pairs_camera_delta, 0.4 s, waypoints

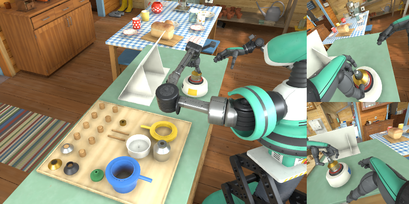R 414 -230 1427, -57 82 2, -68 -48 55, 96, tips 15 -12 123, 21 106 124, 4 106 125, -13 107 122, -28 104 102. L 248 -183 1362, 29 73 61, 16 60 -79, 38, tips 15 -10 115, 15 -83 115, 6 -43 74, -10 -40 66, -21 -39 60. Base. Camera 858, 0 -78 -63

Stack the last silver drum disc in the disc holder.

R: position x=+0 y=+0 z=+0 thumb thumb_x=+0 thumb_y=+0 thumb_z=+0 | L: position x=-6 y=-20 z=-23 rotation rx=-0.1 ry=-1.2 rz=-1.0 grip=-8 thumb thumb_x=+1 thumb_y=-6 thumb_z=-8 index index_x=+1 index_y=+5 index_z=-8 middle middle_x=+0 middle_y=+0 middle_z=+0 ring ring_x=+0 ring_y=-1 ring_z=-1 little little_x=+0 little_y=+0 little_z=+0 | base forward=+0 left=+0 turn_left=+0.0
